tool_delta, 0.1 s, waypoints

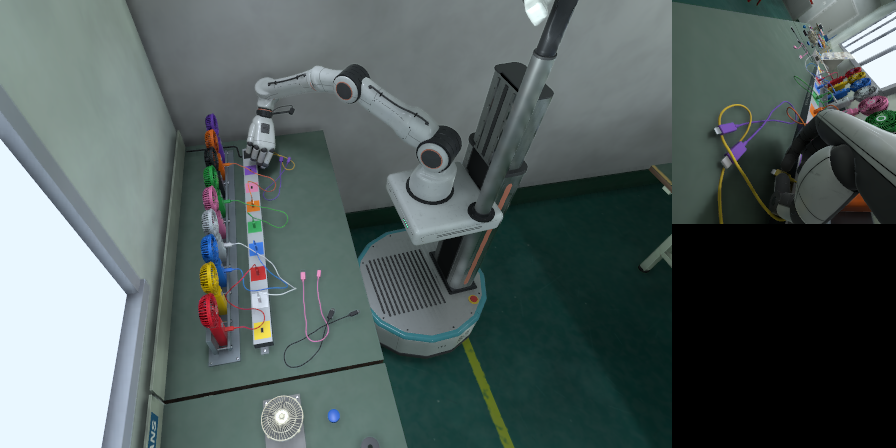R -321 1122 1255, -35 93 -10, 19 -3 -98, 0, tips 25 52 155, 26 80 157, 9 62 98, -14 58 87, -30 57 79. Base. Camera 1137, -1 77 64, 100 1 0

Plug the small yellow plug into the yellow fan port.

R497500504t500502499i500499499m500500500r500500501l501500500 B500499500
